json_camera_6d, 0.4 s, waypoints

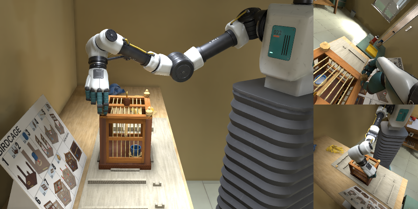R -186 16 1019, -6 94 34, 16 35 -92, 16, tips 14 32 124, 24 63 125, 5 63 124, -10 40 62, -21 39 57. Base. Camera 621, 5 -94 -34
{"arm": {"position": [-0.186, 0.016, 1.019], "rotation": [0.985, -0.005, 0.173, 0.164, 0.349, -0.923], "gripper": 0.016, "thumb": [0.014, 0.032, 0.124], "index": [0.024, 0.063, 0.125], "middle": [0.005, 0.063, 0.124], "ring": [-0.010, 0.040, 0.062], "little": [-0.021, 0.039, 0.057]}, "base": [0.000, 0.000, 0.000]}

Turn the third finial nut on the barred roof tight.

{"arm": {"position": [-0.184, 0.017, 1.017], "rotation": [0.792, 0.248, -0.557, -0.608, 0.248, -0.754], "gripper": 0.002, "thumb": [0.017, 0.047, 0.119], "index": [0.022, 0.055, 0.123], "middle": [0.006, 0.058, 0.122], "ring": [-0.010, 0.040, 0.059], "little": [-0.021, 0.040, 0.054]}, "base": [0.000, 0.000, 0.001]}
